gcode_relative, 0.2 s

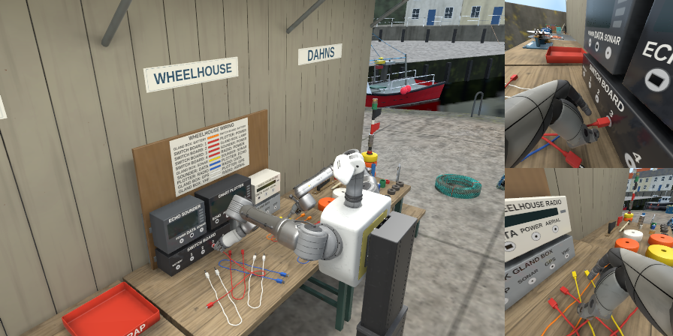R 594 -353 116, 55 18 -81, 29 -96 -1, 34, tips 13 16 134, 16 85 136, 7 47 81, -11 44 71. L 751 78 57, 64 0 -77, 0 -100 0, 17, tips 15 -27 134, 16 -74 135, 7 -47 80, -11 -44 71. Base. Camera -456 1143 1168, 62 -69 -38, -75 -66 -3

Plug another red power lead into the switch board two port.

T1 G91 G1 X22.8 Y0.0 Z-31.4 A0.7 B-2.4 C-10.9 S22.4
T1 M100 (thumb) 0.4 4.1 0.0
T1 M100 (index) 0.0 -5.1 -0.9
T2 G91 G1 X-23.3 Y1.8 Z18.6 A0.1 B0.2 C-0.3 S16.6
T2 M100 (thumb) 0.0 -0.9 0.0
